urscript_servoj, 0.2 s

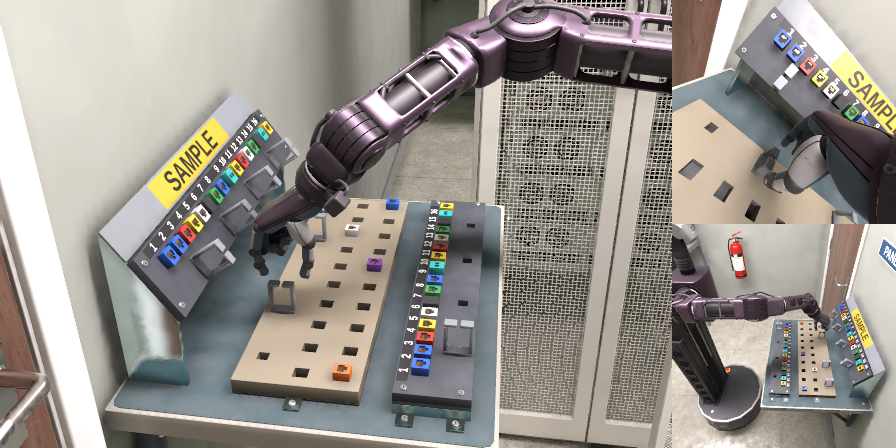R joints 99 11 -117 65 74 -50 66, 657 -7 85, -1 0 -100, 100 3 -1, 26, tips 13 12 104, 12 66 106, 6 36 63, -8 33 55, -18 33 50. Torso joints 657. Base. Camera 380 789 597, 22 -85 -47, -97 -23 -5
servoj([1.7226, 0.1859, -2.0430, 1.1405, 1.2910, -0.8781, 1.1477])
rq_move(173)
set_thumb([0.013, 0.012, 0.104])
set_index([0.012, 0.066, 0.106])
set_middle([0.006, 0.036, 0.063])
set_ring([-0.008, 0.033, 0.055])
set_little([-0.018, 0.033, 0.050])
set_torso([0.657])
set_base([0.000, 0.000, 0.0000])

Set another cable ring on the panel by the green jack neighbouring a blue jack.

servoj([1.7107, 0.1780, -2.0400, 1.1113, 1.2927, -0.8694, 1.1315])
rq_move(172)
set_index([0.013, 0.066, 0.105])
set_little([-0.018, 0.033, 0.049])
set_base([0.000, 0.000, -0.0001])
